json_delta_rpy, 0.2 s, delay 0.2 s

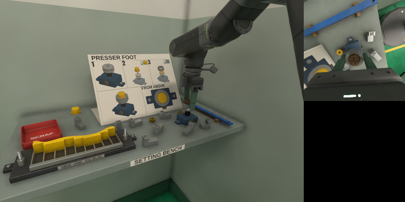R 629 -198 85, 0 0 -100, -93 36 0, 55. Camera 166 295 331, 78 -52 -34, -54 -84 3

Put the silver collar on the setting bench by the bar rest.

{"arm": {"position": {"x": 0.5, "y": -0.2, "z": 1.1}, "rotation": {"roll": 0.0, "pitch": 0.0, "yaw": 23.1}, "grip": 0.41}}
